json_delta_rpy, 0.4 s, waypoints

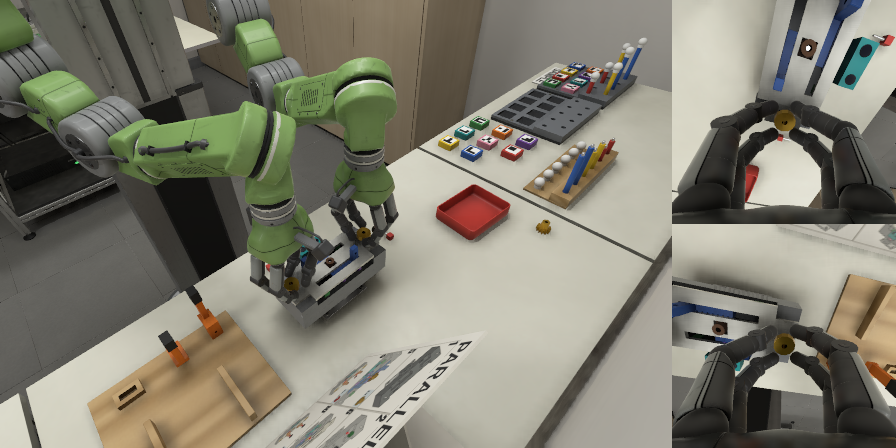R 517 -33 104, 0 0 -100, 23 -97 0, 12, tips 18 -14 147, 18 14 147, -18 15 147, -18 -14 146. L 517 128 104, 0 0 -100, -96 -27 0, 11, tips 19 14 147, 18 -14 147, -18 -14 146, -18 14 146. Base. Camera 857 -203 582, -56 45 -69, 66 75 -6

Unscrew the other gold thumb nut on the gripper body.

{"right": {"position": {"x": -0.8, "y": -0.5, "z": 6.5}, "rotation": {"roll": 0.0, "pitch": 0.0, "yaw": -32.8}, "thumb": {"thumb_x": -0.3, "thumb_y": -0.3, "thumb_z": 0.6}, "index": {"index_x": 0.0, "index_y": -0.3, "index_z": 0.3}, "middle": {"middle_x": 0.0, "middle_y": -0.1, "middle_z": -0.3}, "ring": {"ring_x": 0.0, "ring_y": 0.0, "ring_z": -0.1}}, "left": {"position": {"x": -0.1, "y": -0.1, "z": 6.6}, "rotation": {"roll": 0.0, "pitch": -0.2, "yaw": -38.8}, "thumb": {"thumb_x": -0.1, "thumb_y": 0.1, "thumb_z": 0.0}, "index": {"index_x": 0.0, "index_y": 0.1, "index_z": -0.2}, "middle": {"middle_x": 0.0, "middle_y": -0.1, "middle_z": -0.4}, "ring": {"ring_x": 0.0, "ring_y": 0.1, "ring_z": 0.0}}, "base": {"forward": -0.1, "left": -0.2, "turn_left": 0.0}}
